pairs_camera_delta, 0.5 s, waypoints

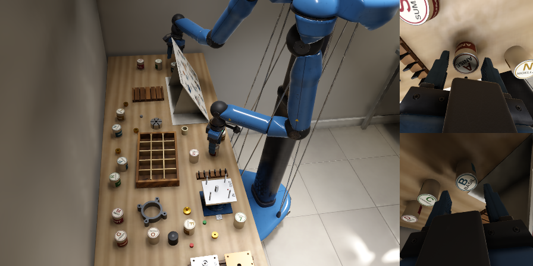R -153 -445 1963, -16 81 56, 85 40 -35, 59. L 69 61 1527, -5 70 71, 41 -63 66, 59. Base. Camera 2017, 5 -71 -71

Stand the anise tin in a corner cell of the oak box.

R: position x=+0 y=+0 z=+0 | L: position x=+0 y=+2 z=+3 rotation rx=+0.0 ry=+0.0 rz=+0.1 grip=-26 | base forward=+0 left=+0 turn_left=+0.0
